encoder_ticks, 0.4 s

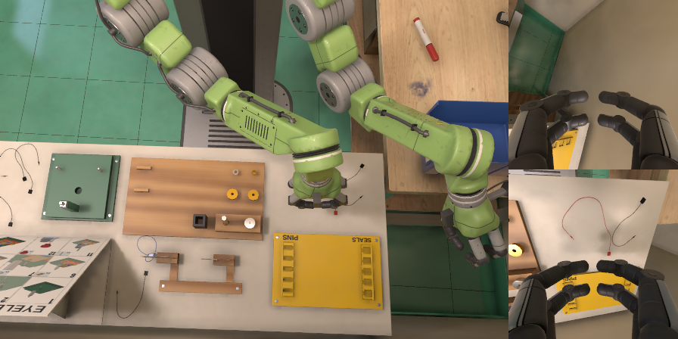R joints -51 17 37 66 52 -136 12, 423 224 96, 12 16 -98, -1 99 16, 9, tips 18 -13 131, 18 12 131, -18 12 130, -18 -13 131. L joints 35 0 36 97 35 -109 -158, 530 514 172, 56 39 -73, 71 23 66, 13, tips 18 14 131, 18 -14 131, -18 -14 131, -18 14 131. Torso joints 723. Base. Camera 595 89 976, -26 -1 -97, -3 100 0
1470,2238,2465,2794,2637,495,2186,9,18,-13,131,18,12,131,-18,12,130,-18,-13,131,2446,2049,2453,3154,2444,806,255,13,18,14,131,18,-14,131,-18,-14,131,-18,14,131,723,0,0,2048

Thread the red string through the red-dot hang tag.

1453,2450,2381,2482,2614,563,2162,9,18,-13,131,18,12,130,-18,12,130,-18,-13,131,2446,2069,2417,3180,2452,791,262,13,18,14,131,18,-14,131,-18,-14,130,-18,14,130,723,0,0,2048
